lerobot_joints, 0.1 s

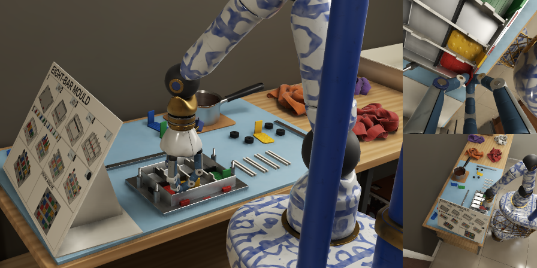R joints -25 10 8 133 -3 38 -145, 329 172 66, 0 -1 -100, -100 0 0, 0, tips 0 -9 146, 5 5 144, -6 5 144. Torso joints 446. Base. Camera -595 789 701, 74 -53 -41, -57 -82 4
{"j1.pos": -25.1, "j2.pos": 10.0, "j3.pos": 8.2, "j4.pos": 132.6, "j5.pos": -2.9, "j6.pos": 37.6, "j7.pos": -144.8, "grip.pos": 0, "thumb_x.pos": 0.0, "thumb_y.pos": -8.7, "thumb_z.pos": 146.1, "index_x.pos": 5.5, "index_y.pos": 4.7, "index_z.pos": 144.3, "middle_x.pos": -6.2, "middle_y.pos": 4.7, "middle_z.pos": 144.1, "t1.pos": 446.1, "forward.pos": 0.0, "left.pos": 0.0, "turn_left.pos": 0.0}

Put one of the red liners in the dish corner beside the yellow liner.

{"j1.pos": -25.1, "j2.pos": 10.0, "j3.pos": 8.2, "j4.pos": 132.6, "j5.pos": -2.9, "j6.pos": 37.8, "j7.pos": -144.8, "grip.pos": 0, "thumb_x.pos": 0.0, "thumb_y.pos": -9.9, "thumb_z.pos": 146.1, "index_x.pos": 6.6, "index_y.pos": 4.9, "index_z.pos": 144.4, "middle_x.pos": -7.3, "middle_y.pos": 5.3, "middle_z.pos": 144.2, "t1.pos": 445.9, "forward.pos": 0.0, "left.pos": -0.2, "turn_left.pos": 0.0}
